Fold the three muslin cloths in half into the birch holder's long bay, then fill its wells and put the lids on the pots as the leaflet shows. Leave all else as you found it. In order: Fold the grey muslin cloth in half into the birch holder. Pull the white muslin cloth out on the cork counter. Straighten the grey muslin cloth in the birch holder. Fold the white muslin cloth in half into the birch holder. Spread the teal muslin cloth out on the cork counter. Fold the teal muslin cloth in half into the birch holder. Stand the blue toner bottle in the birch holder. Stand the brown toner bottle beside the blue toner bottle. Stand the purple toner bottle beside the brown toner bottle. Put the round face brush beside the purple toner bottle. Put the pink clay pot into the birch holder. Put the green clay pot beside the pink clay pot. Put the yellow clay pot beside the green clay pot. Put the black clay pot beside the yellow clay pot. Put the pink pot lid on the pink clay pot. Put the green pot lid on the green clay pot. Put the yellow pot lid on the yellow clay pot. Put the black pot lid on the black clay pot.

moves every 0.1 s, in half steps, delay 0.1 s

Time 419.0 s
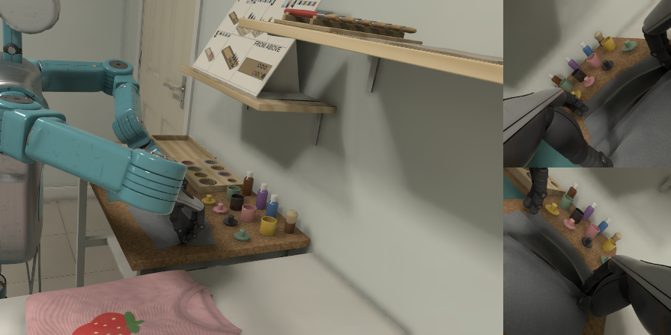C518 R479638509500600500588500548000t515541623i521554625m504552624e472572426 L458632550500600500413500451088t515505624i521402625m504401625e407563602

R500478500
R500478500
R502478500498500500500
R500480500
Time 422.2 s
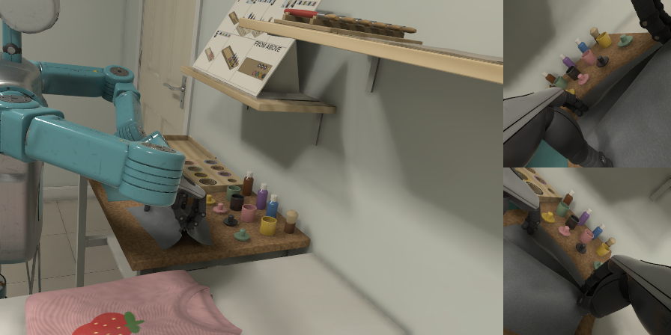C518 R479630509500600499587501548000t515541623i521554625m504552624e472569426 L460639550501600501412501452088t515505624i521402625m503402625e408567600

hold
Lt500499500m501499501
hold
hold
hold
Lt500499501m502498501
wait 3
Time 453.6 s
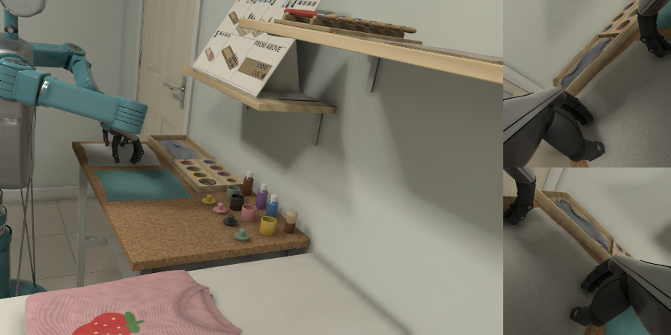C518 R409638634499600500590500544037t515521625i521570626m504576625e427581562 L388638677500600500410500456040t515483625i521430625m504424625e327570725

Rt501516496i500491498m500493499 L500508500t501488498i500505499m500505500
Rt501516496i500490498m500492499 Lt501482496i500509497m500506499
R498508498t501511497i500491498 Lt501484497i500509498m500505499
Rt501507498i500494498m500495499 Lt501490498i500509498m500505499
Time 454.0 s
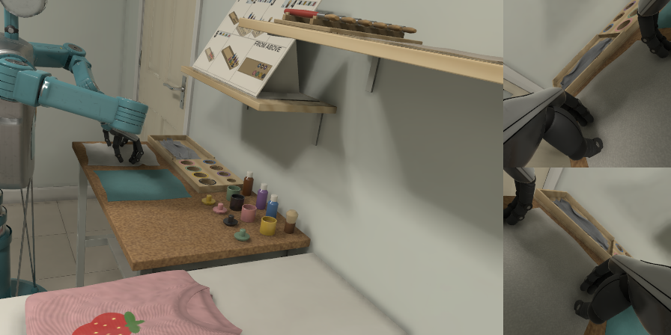C518 R409638634499600500590500544017t516535622i521564624m504571624e427581562 L389638677501600500410501456027t516473623i521433625m504429624e327571725

R500500500500500500500t499490503i500504502m500501501 L500500500500500500500t500495499i500505499m500505500
Rt499495502i500501501m500498500 Lt500496500i500504500m500506500
Rt500502500i500497500m500497500 Li500503500m500505500
Rt501510497i500492498m500495499 Lt500496500i500504500m500504500
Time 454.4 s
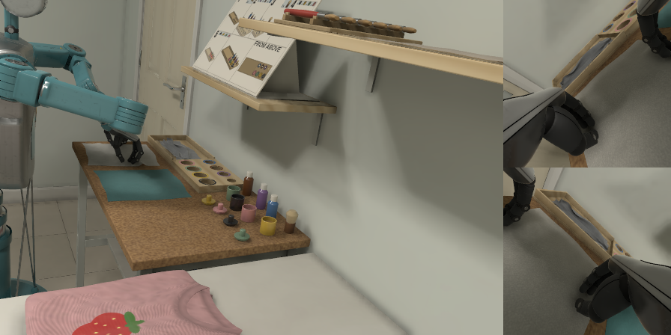C518 R410638634500600500590500544017t516533623i521562625m504569625e427581562 L389639677501600500410501456009t516462621i521442623m504434624e327571725

Rt501510497 Lt500496499i500504499m500504500
Rt499488503i500510502m500500501 Lt500498500i500503500
Lt499512503i500490502m500498501
Ri500510502 Lt499514503i500489502m500494501
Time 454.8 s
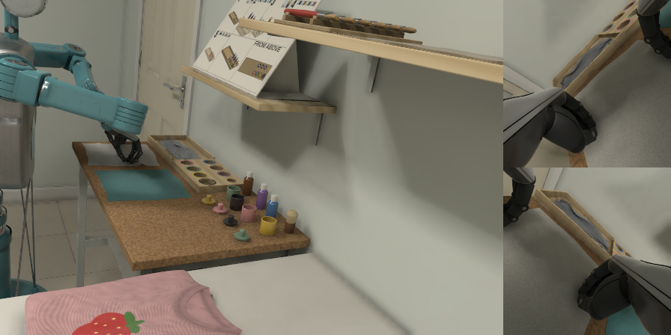C518 R410638634500600500590500544006t516540621i521557624m504565624e427581562 L389639677501600500410501456001t516459621i521446623m504439624e327571725

Ri500505501 Lt499512503i500489502m500495501
Li500493501m500496501
Ri500503500 Lt500504501i500495501m500497501
Rt500498500 Li500496501m500499501
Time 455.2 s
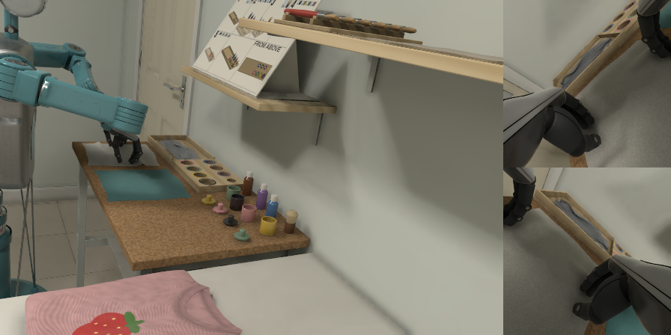C518 R409638634500600500590500544023t515528624i521565625m504566625e427581562 L389638677501600500410501456021t515471624i521435625m504434625e327571725

hold
Lt500504501
Ri500501501 Lm500499500
Lt500504500i501499500
Lt500505500
Rt500499500i500502500m500502500
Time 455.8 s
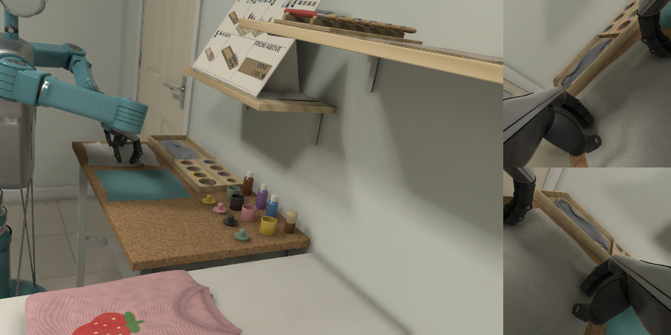C518 R410638634500600500590500544025t515526624i521567626m504566625e427581562 L389638677501600500410501456024t515472624i521432626m504433625e327570725

R500494500t500494500i501508500m500507500 L500496500t500509500i500493500m500494500
R500484500t500488500i501516499m500512500 L500484500t500515500i500486500m500486500
R500482500t500484500i500518499m500516500 L500480500t500518500i500483500m500483500
R500490500t500482500i500516500m500517500 Lt500515500i500484500m500483500
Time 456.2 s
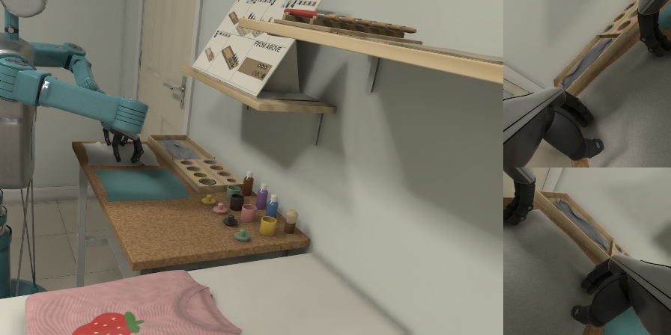C518 R410637634500600500590500544038t515521624i522575626m504573625e427580562 L389637677500600500410500456040t515481624i522426626m504427625e327570725

Rt500482500i499515500m500518500 Lt500514500i500485500m500484500
R500500500t500483500i500513500m500516500 Lt500514500i500485500m500484500
R498500500i500509500
Lt500506500
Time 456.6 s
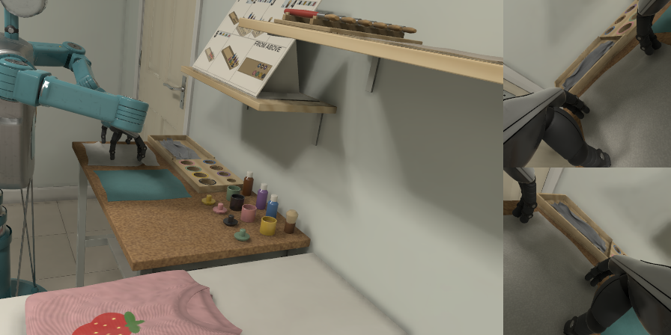C518 R409635634500600500590500544085t515497624i521598625m504597625e427579562 L389636677501600500410501456085t515503625i522402626m504403626e326569725

R498500498
hold
hold
hold
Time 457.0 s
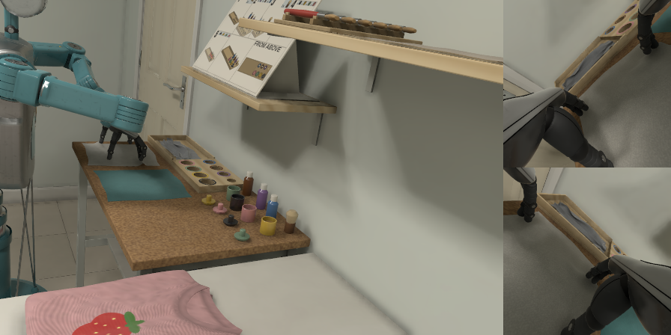C518 R409635634500600500590500544091t515493624i521600625m504599625e427579562 L389636677501600500410500456092t515507624i522400626m504400625e326569725

R498500500
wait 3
R498500500
R498500498498500500500
L500500502500500502500
hold
L500500500
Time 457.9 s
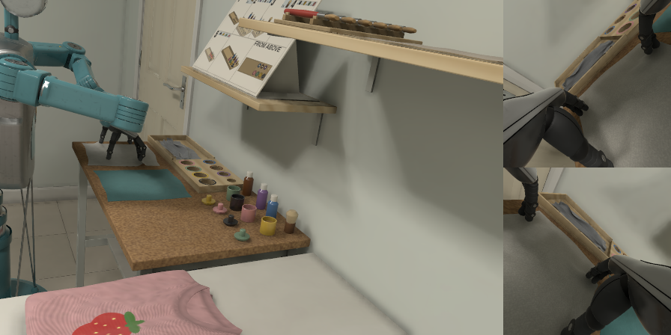C518 R409635634500600499590501543091t515493624i521600625m504599625e427579562 L389636677500600500410500456092t515507624i522400626m504400625e326569725

R498500500
R498504500 L500504500
R498508500 L500508500
R500512500 L500510500
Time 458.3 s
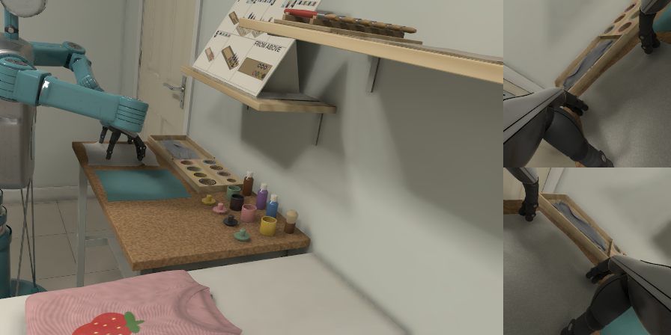C518 R408636634500600499590501544091t515493624i521600625m504599625e427580563 L389636677500600500410500456092t515507624i522400626m504400625e326569725

R500512500 L500512500
R500510500 L500510500
hold
hold
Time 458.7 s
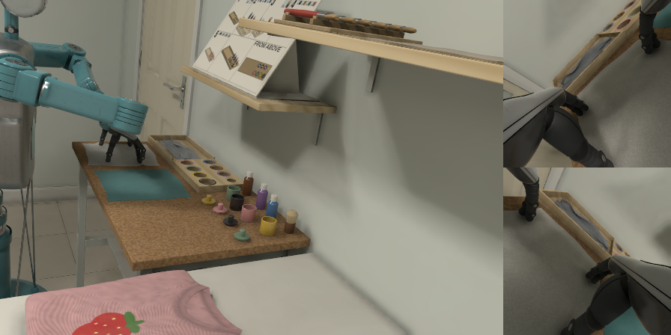C518 R408638634499600499590501544091t515493624i521600625m504599625e427581562 L388638677500600500410500456092t515507624i522400626m504400625e327571725

hold
L500502500
R500504500 L500504500
R500508500 L500508500
R500508500 L500508500
R500510500m501501500
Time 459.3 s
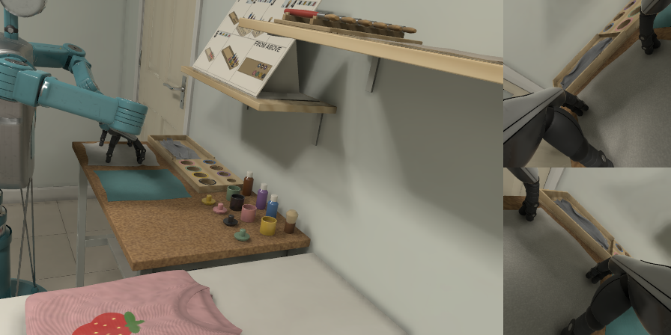C518 R408638634500600500590500543091t515493624i521600625m503600625e427581563 L389638677500600501410501456092t515507624i522400626m504400625e327571725

L500508500
Rm501501501
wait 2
Lm501499501
Rm501502501
R500508500t501500500 Lt501499500
Rm502502501 L500510500
Lm501498500
R502508500 L500508500
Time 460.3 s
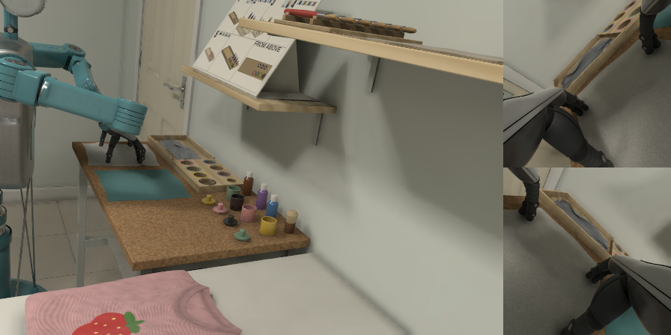C518 R408638634501600500590499543091t515494624i521600625m504600625e427582563 L389638677501600501410501456092t515507624i522400626m504400625e327571725

hold
L500508500
Rm501503500
hold
Rt500504500i500497500m500498500 Lt500496500i499503500m500503501
Rt500510500i500491500m500492500 Lt500490500i499508500m500509500
Rt500513500i500488500m500488500 Lt500487500i500511499m500513500
Rt500512500i500489500m500487501 Lt500488500i500510499
Rt500503500i500501500m500498500 Lt500492501i500505500m500501501
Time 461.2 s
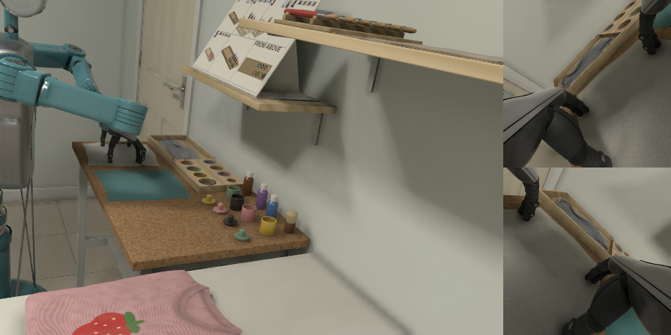C518 R409638634501600500590499543076t516502624i521590626m504596625e427582563 L389639677501600501410501456077t515499624i521410625m504404625e327571725

Rt500509500i500496500m500494500 Lt500491501i500503501m500505501
Rt500515500i500492500m500492500 Lt501485500i500506500m500508500
R498508498t500517499i499489499m500490500 Lt501481499i500509500m501510500
Rt501516499i500490500m500491500
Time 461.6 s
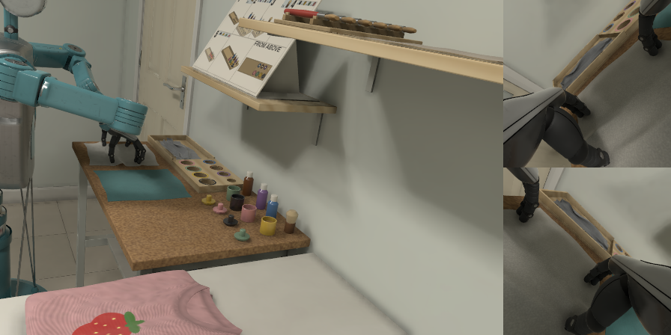C518 R409638634500600500590500544068t515507624i521587626m504594625e427581563 L389638677501600501410501456070t515495625i521414626m504405625e327571725

Rt501515498i500491499m500490499 Lt501483499i500507500m500509500
Ri500492500m500490500 Lt501486498i500509499m500510499
Rt500504499m500492500 Lt500491499i500507499m500509500
Rt499500501i500494500 L498508500t500496499m500507500
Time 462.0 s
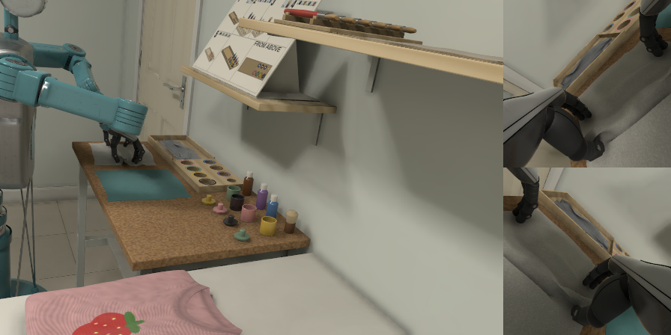C518 R409638634500600500590500543041t516525623i521579625m504582624e427582562 L389638677500600500410501456046t515479624i521421625m504415625e327571725

Rt499498501m500497500 Li500505500m500504501
Rt499497501 Lt500503500i500503500m500504500
L496508498t500503501
Rt500497501i500495500 L496510498t500503501
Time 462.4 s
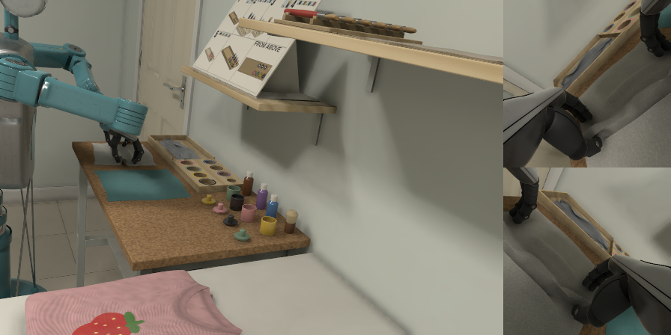C518 R409638634501600500590499543039t515524624i521578625m504578625e427582562 L389638677501600501410501456038t516476623i521426625m504419625e327571725

Ri500496500 Li500499500
hold
Rm500499501 Lt500503500
hold
Rt500497500
L494508498t500503501
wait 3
Lm500502500
Rt500503500i500493499m500498500 Lt500499500i500502500m500504500
Rt500508499i500489499m500496500 Lt500493499i500506500m500505500
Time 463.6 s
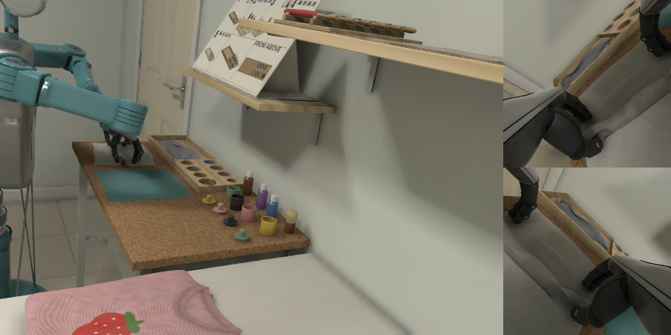C518 R409638634501600500590499543040t515522624i521578626m504577625e427581562 L389638677501600500410501456039t516477624i521425625m504420625e327571725

R496506498t501514497i500486498m500494499 L496508500t501488497i500509498m500507499
Rt501513497i500490498 Lt501488497i500509498m500508499
Rt501510498i500493499m500492499 Lt501491498i500509498m500507499
R498506498i500496499m500493499 L496506498m500507500
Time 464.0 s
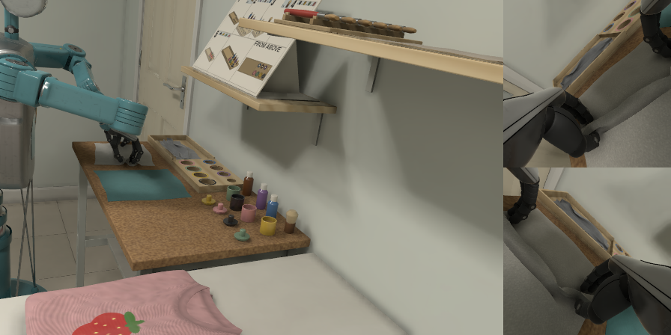C518 R409638634500600500590500543019t516535621i521564624m504574625e427582563 L389639677501600501410501456022t516466621i521434623m504423624e327571725

Rt500504499i500496499m500493499 Lt500497500i500503500m500507500
Rt500504499i500496499m500494499 Lt500497499i500503500m500507499
Rm500495500 L496508498t500497499m500507499
R498506498t500503500i500498500m500495500 Lt500496500i500503500m500507500
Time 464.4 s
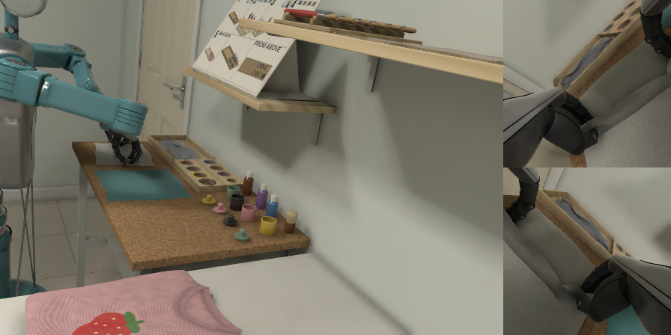C518 R409639634500600500590500544009t517540621i521559623m504569624e427582563 L389639677501600501410501456014t517462621i521438623m504428624e327571725

Rt500503500i500497500 Lm500506500
Rt500503500m500495500 Li500502500
Rt500504499i500496499m500494499 Lt500497500i500503500m500507499
Rt500504499 Lt500497499i500503499m500507499
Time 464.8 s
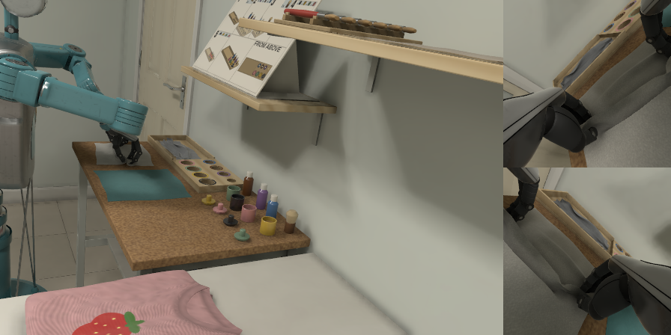C518 R409638634500600500590500544005t516542621i521557623m504567625e427582563 L389639677501600501410501456007t517458621i521441623m504430625e327571725

Ri500497499m500494499 Lt500497499i499503499m500507499
Lt500497499i499503499m500506499
Rt500504499i499496499
Rm501496499 Lt500497499
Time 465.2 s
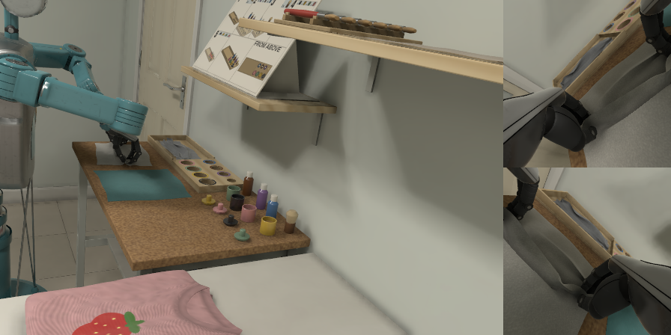C518 R409639634500600500590500544003t516543621i521557623m504564624e427582563 L389639677501600501410501456003t517457621i520442623m504435624e327571725

L496508498i500504499m500504499
Ri500495499m500496499
Rt501505499m500497500
Rm500497500 Lt500496499m501504500
Ri500494498
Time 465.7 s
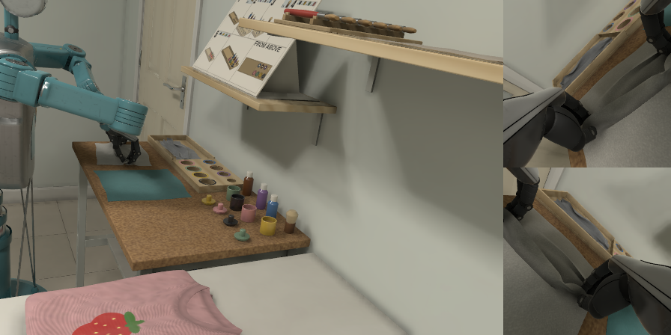C518 R409639634500600500590500543001t516543621i521557624m504561624e427582562 L389639677501600501410501456002t517457621i520442623m504437623e327571725

Rt500506497m500497499 Li500505499
Ri500493498 Lt500496499m500502500
Rt500507498
Lt500495499i500506499
Lt500495498
Ri499493498m500497500 Lt500494498i500507498m500502500
hold
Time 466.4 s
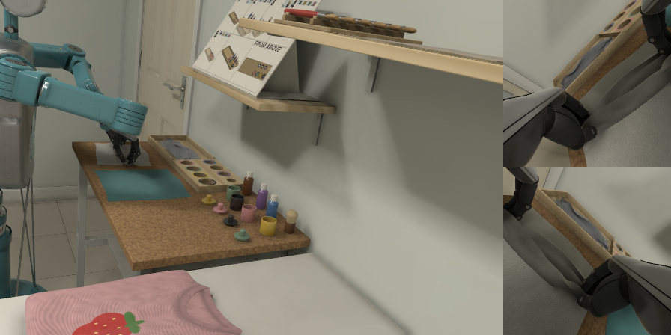C518 R409638634500600500590500543000t516543622i521557624m504559624e427582562 L389639677501600500410501456000t516456621i521443624m504441623e327571725

Rt501508497
Ri500492497m500497499 Lt500493498i500507498m500501500
Rt501509497
Li500508498m500501500
hold
Rm500496499 Lt500493497m500502499
R498506498i499491497 Lt500492497i499509497m500502500
R498502498 L498504498
R498496498 L498498498
R500488498 L498490500
R500478500500498500500t501510496 L498480500
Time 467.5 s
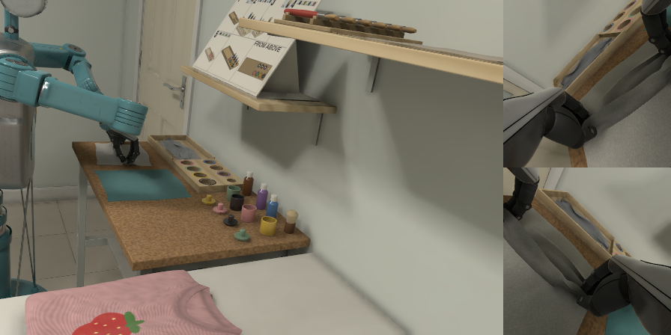C518 R408638634500600499590501543000t516542623i521556625m504558625e427581562 L389638677500600500410500456000t516456622i520443625m505444624e326571725

R500468502 L498468500t500491497
R502462500500498500500 L500462500498498500500i500510497
R502460500 L500460502
R502460500500498500500 L500458502500498502500m500501499
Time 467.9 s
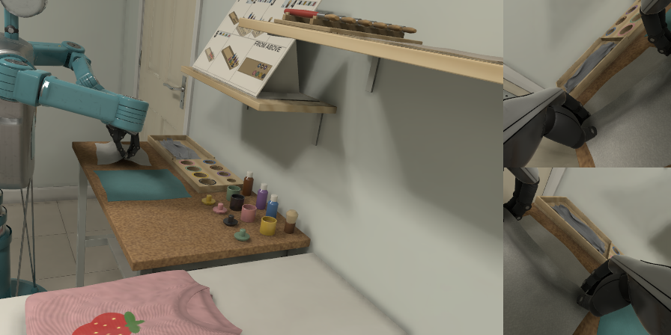C518 R408632634500600500589500545000t516542623i521556625m504558625e427578562 L388632677500600500410500456000t516456622i521443625m505444624e326568726

R502460502e504472498 L500458500t501490496m500502499e500470500
R504460502500498500500e504470498 L500460498e500470500
R504458502 L498460498500498500500i499510496
R504460502500498502500 L498460500
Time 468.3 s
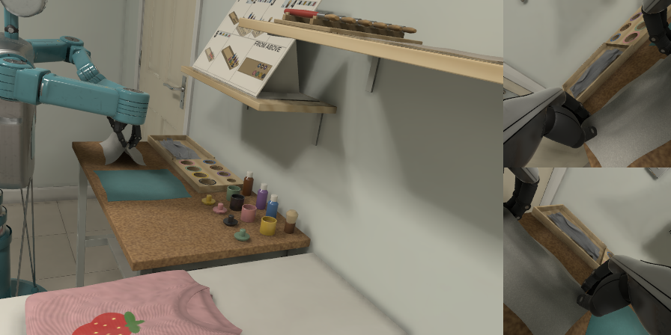C518 R409623634500600500589500546000t516542623i521557625m504558625e428573562 L388623677499600500411499455000t516456622i521443625m504445623e325562726

R504460502 L498460500500498500500
R504460502500498500500 L498458500500498500500
R504460502 L498460500
R504460502500498500500 L498460500500498500500
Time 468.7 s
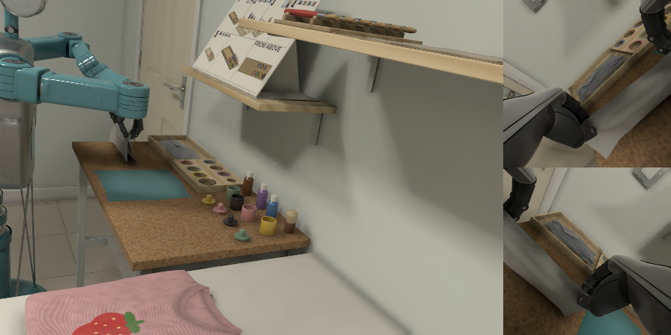C518 R410615634499600500588501547000t516542623i521557625m504558625e429568561 L388615677499600499412499453000t516456622i521443625m504445623e324558726

R504464502 L498464500
R504468502498498500500 L498470500
R502476500 L500478500e498482498
R502484500 L500484500500498500500
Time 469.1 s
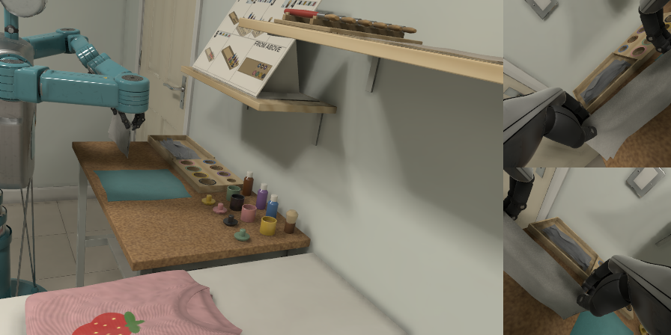C518 R411606635499600499588501548000t516542623i521557625m504558625e429564561 L387606677500600499412499453000t516456622i521443625m504445623e323553726

R502492500 L500490500
hold
hold
hold
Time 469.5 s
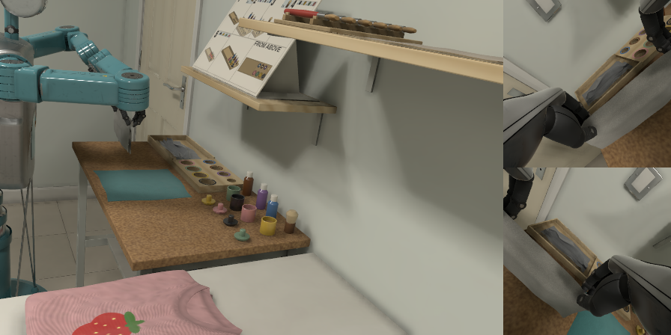C518 R411605634499600499588501548000t516542623i521557625m504558625e429563561 L387605677500600499412499452000t516456622i521443625m504445623e323552725

hold
hold
hold
hold
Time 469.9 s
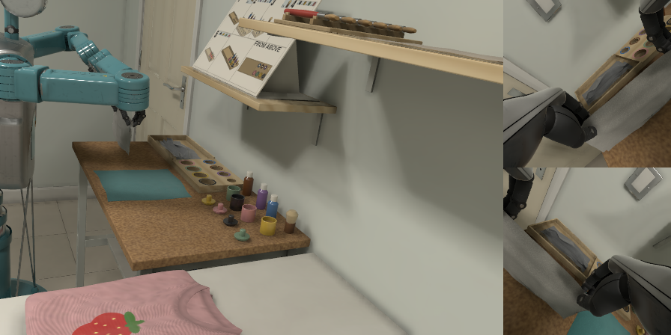C518 R411605635499600499588501548000t516542623i521557625m504558625e429563561 L387605677500600499412499452000t516456622i521443625m504445623e323552725

hold
hold
hold
hold
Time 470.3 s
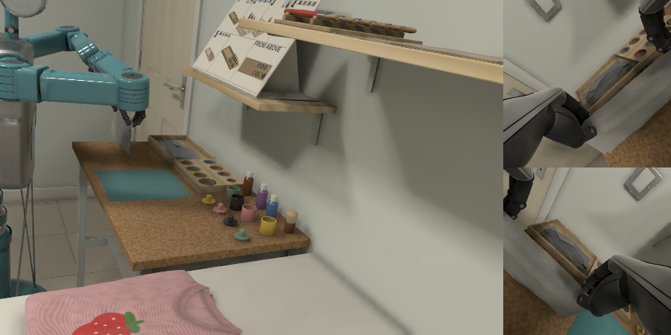C518 R411605635499600499588501548000t516542623i521557625m504558625e429563561 L387605677500600499412499452000t516456622i521443625m504445623e323552725

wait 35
R502500502 L502500502 B499500500
R504500502e500492498 L506500502 B498500500
R506500502 L508500503 B496501500
R510500503 L510500503 B495501500
R512500505 L510500505 B494501500
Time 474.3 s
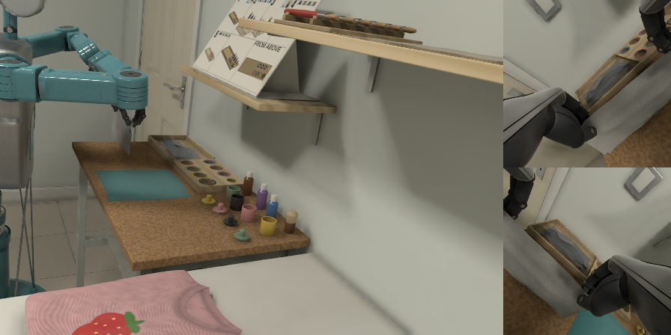C518 R411605635499600499588501548000t516542623i521557625m504558625e428562560 L388605677499600499412499452000t516456622i521443625m504445623e323552725

R516500505 L514500505 B492501500
R519500507 L519500507 B491502500
R521498506 L521500506 B490502500
R523500508 L523500508 B489502500
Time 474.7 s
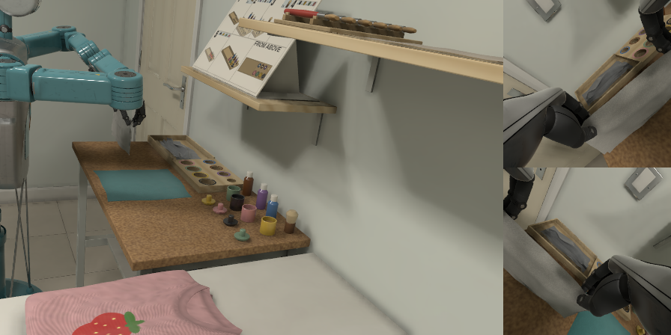C518 R411605635499600499588501548000t516542623i521557625m504558625e425562559 L388605677499600499412499452000t516456622i521443625m504445623e321553724

R525500508502500500500 L525500508 B487502500
R527500508 L527498508 B486502500
R529500510 L527500510 B486502500
R531500510 L529500510 B486502500
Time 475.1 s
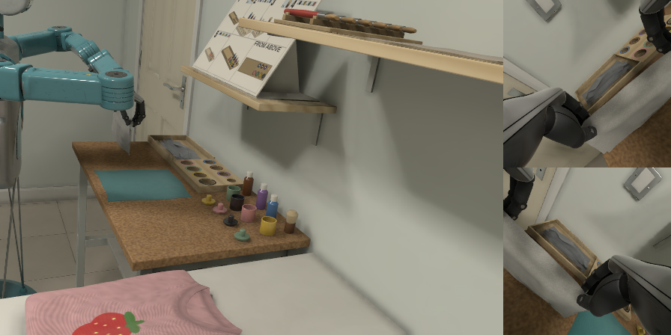C518 R411605635499600500588501548000t516542623i521557625m504558625e418563555 L387605677499600499412499452000t516456622i521443625m504445623e317553720

R531500510 L531500512 B485502500
R531498512 L531498512e512494493 B484503500
R531500512 L531500512 B484503500
R531500512 L531500512 B484503499
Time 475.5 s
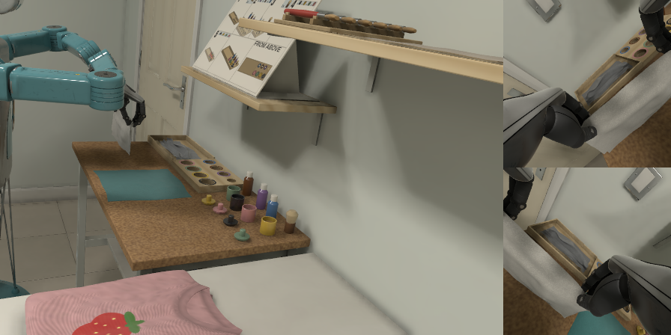C518 R411605635499600500588501548000t516542623i521557625m504558625e413564553 L388605677499600499412499452000t516456622i521443625m504445623e314553717

R533500512 L533500512 B484503499
R533500510e498494504 L533498510 B484502500
R531500512 L531500512 B484502500
R531500510 L531500512 B484503500
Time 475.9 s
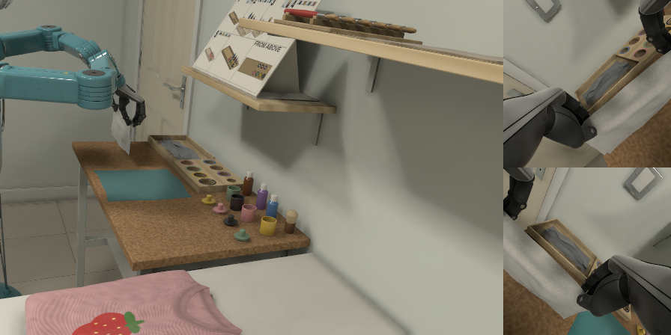C518 R411604635499600500588501548000t516542623i521557625m504558625e405563551 L388605677499600499412499452000t516456622i521443625m504445623e309553712

R529500510 L531502510 B485503500
R529498510 L529500510 B486502500
R529500510 L527500510 B487502500
R527500508 L525500508 B487502500
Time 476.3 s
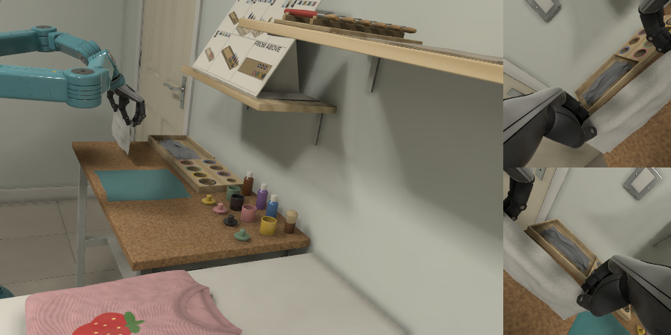C518 R411604635499600500588501548000t516542623i521557625m504558625e400563550 L388605677499600499412499452000t516456622i521443625m504445623e307554709

R523500508 L523500510 B488502500
R521500508 L521500508 B489502500
R519500507 L521500506 B491502500
R516500505 L517500507 B492501500
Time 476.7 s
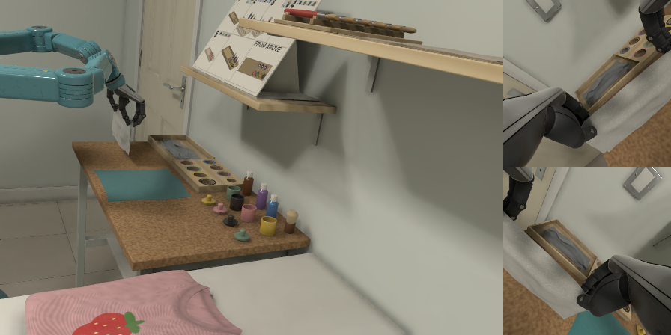C518 R411604635499600500588501548000t516542623i521557625m504558625e393564550 L388605677499600499412499452000t516456622i521443625m504445623e304555705

R514500505 L514500505 B493501500
R512500503 L512500503 B494501500
R508500503 L508500503 B495501500
R506502504 L506500502
